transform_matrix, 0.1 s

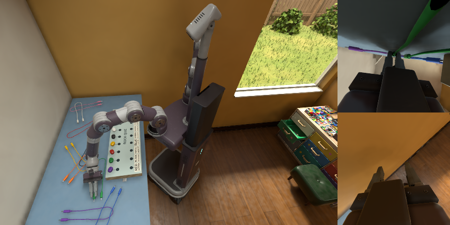R 234 -516 260, 26 -48 -84, -95 -28 -13, 60. L 104 669 18, -65 51 -57, -62 -78 0, 11. Base. Camera -407 685 1043, 43 -56 -70, -76 -65 5
right matrix: 0.167 -0.951 0.259 0.234 -0.830 -0.277 -0.484 -0.516 0.532 -0.134 -0.836 0.260; gripper: 0.060
left matrix: 0.444 -0.620 -0.647 0.104 -0.352 -0.784 0.511 0.669 -0.824 0.001 -0.567 0.018; gripper: 0.011
base: 0.000 0.000 0.000

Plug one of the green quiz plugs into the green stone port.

right matrix: 0.168 -0.952 0.258 0.234 -0.830 -0.277 -0.483 -0.516 0.531 -0.133 -0.837 0.260
left matrix: 0.445 -0.621 -0.645 0.104 -0.354 -0.784 0.511 0.669 -0.823 0.001 -0.569 0.018; gripper: 0.000
